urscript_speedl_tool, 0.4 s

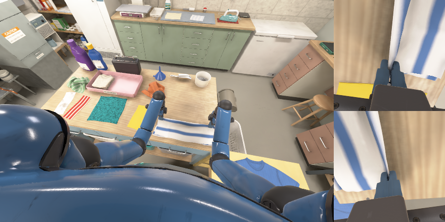R 323 759 341, -7 99 -12, 21 14 97, 2. L -43 758 408, 3 99 -14, -20 -13 -97, 8. Base. Camera 798, 0 85 53, 100 0 0

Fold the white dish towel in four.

speedl(in_tool([-0.002, 0.035, 0.028, 0.21, 0.00, 0.01]), a=5) # right
rq_move(255) # right
speedl(in_tool([-0.002, -0.036, 0.029, -0.21, -0.03, -0.01]), a=5) # left
rq_move(241) # left
set_base([0.000, 0.000, 0.000])
